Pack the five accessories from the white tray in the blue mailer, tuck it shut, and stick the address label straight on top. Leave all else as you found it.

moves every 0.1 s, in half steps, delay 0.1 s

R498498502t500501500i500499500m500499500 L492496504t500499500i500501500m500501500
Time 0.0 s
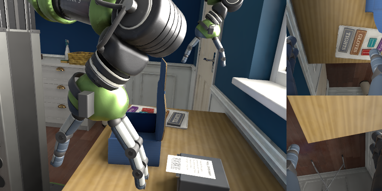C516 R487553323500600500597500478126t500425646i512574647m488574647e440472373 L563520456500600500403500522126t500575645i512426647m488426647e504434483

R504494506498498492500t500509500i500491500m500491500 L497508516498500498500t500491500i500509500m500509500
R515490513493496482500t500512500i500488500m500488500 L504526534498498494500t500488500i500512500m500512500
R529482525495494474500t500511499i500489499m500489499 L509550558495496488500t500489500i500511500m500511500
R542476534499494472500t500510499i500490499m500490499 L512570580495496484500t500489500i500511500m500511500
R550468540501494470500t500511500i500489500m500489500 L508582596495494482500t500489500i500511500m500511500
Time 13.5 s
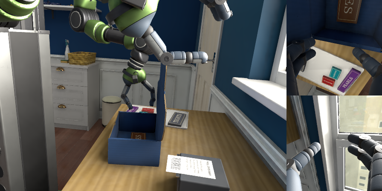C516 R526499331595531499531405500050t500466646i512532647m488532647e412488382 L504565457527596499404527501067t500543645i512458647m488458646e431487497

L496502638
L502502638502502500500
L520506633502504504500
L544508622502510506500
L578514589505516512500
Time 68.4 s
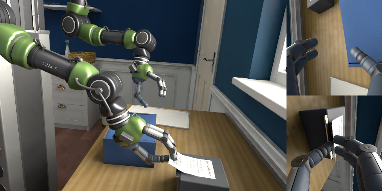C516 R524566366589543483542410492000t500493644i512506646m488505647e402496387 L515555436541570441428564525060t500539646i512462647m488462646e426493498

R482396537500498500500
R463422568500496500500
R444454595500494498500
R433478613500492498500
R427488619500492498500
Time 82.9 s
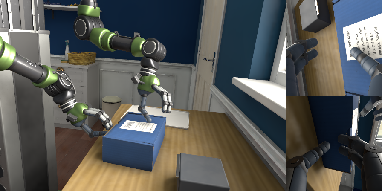C516 R476583421591534476533406491014t500484646i512515647m488515647e398494374 L517564416529570435434564539060t500539645i512462647m488462646e442496492

R524506509 L484512499
R510502502 L468506505
R502500500500500500500 L449504512
R500500500 L433504517t500504501
L427504519
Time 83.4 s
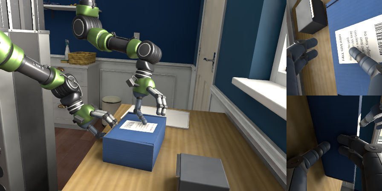C516 R479584422591534476533406491014t500484646i512514646m488514646e399495377 L511565417529570435434564539057t500536645i512462647m488462646e438495495

Rm500501500 L425504521t500505501
Ri500501500 L433504519t500506501
L445500515
L466488508t500507500
L492476496t500507500
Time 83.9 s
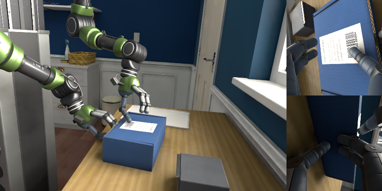C516 R479584422591534476533406491014t500484646i512515646m488515646e399495377 L498565420529570435434564539059t500539646i512462647m488462646e430493503

L533472474t500505500
Ri500502501 L570478451t500499500
Ri500501501 L591494438t500497500
L591506438
L566518455t500498500
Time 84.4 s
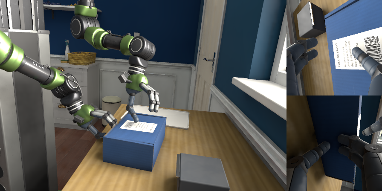C516 R479584422591534476533406491014t500484646i512515647m488515646e399495377 L511562411529570434434564539061t500541646i512462647m488462646e441495494

L533522476
L496518496
Ri500500499 L468510507
L447506514
L433504519
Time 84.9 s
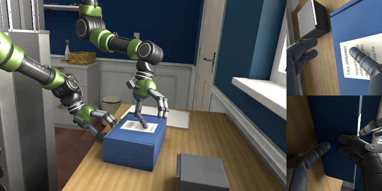C516 R479584422591534476533406491014t500484646i512515646m488515646e399495377 L512565408529570435434564539057t500536645i512462647m488462646e443496492

L425504521t500504500
Ri500500501 L425504521t500505500
L431504519t500506500
L443502517
L462502512t500507500
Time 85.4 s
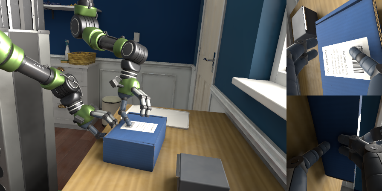C516 R479584422591534476533406491014t500484646i512515647m488515646e399495377 L497566412529570435434564539058t500537645i512462647m488462646e434494501

Lt500507501
hold
Lt500507501
hold
hold
R488500499 L494488502t500508500
